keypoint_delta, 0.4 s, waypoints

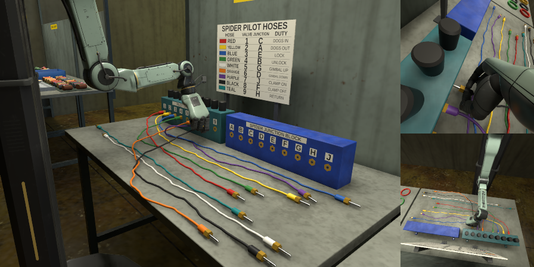R -6 364 1254, -6 93 36, 49 34 -80, 3, tips 23 40 129, 24 70 131, 8 54 76, -13 52 67. Base. Camera 415, 0 29 96, 100 0 0

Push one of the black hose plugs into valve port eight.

R506500505502502496498499504t499507497i502490494m500500500r500500501 B500500500
